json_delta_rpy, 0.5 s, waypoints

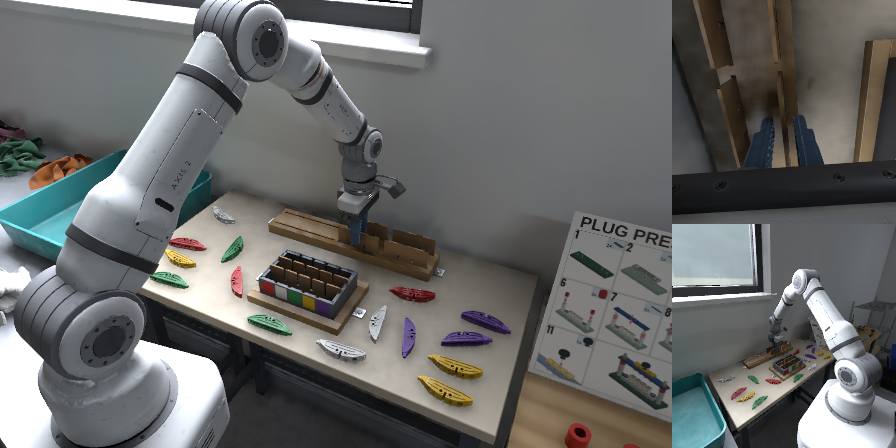R 602 -198 56, 0 -1 -100, -99 17 0, 20. Base. Camera -243 -420 688, 78 25 -57, 31 -95 0

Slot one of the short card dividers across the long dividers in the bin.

{"arm": {"position": {"x": -0.2, "y": 0.2, "z": 0.5}, "rotation": {"roll": -0.1, "pitch": -0.1, "yaw": -0.1}, "grip": 0.00}, "base": {"forward": 0.1, "left": 0.0, "turn_left": 0.0}}
